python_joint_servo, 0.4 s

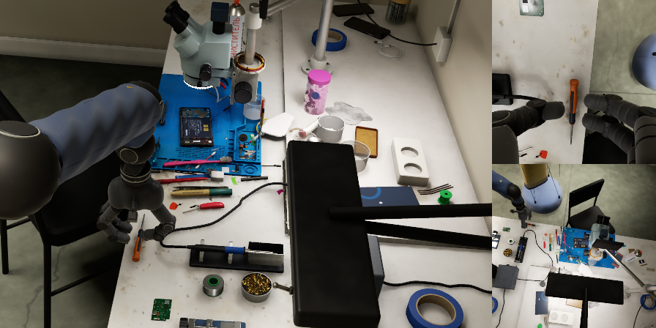R joints 94 72 -115 107 -66 -4 -11, 633 -540 806, 4 5 -100, -70 71 1, 24, tips 0 -24 159, 15 23 160, -15 23 160. Torso joints 719. Camera -10 -1419 1888, 58 53 -62, 72 -69 8
arm.servo_j([1.639, 1.258, -2.008, 1.867, -1.146, -0.070, -0.191])
arm.gripper.move(0.024)
arm.move_thumb(0.000, -0.024, 0.159)
arm.move_index(0.015, 0.023, 0.160)
arm.move_middle(-0.015, 0.023, 0.160)
torso.move(0.719)

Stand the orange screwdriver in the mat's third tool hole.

arm.servo_j([1.634, 1.259, -2.008, 1.867, -1.142, -0.073, -0.193])
arm.move_thumb(0.000, -0.025, 0.158)
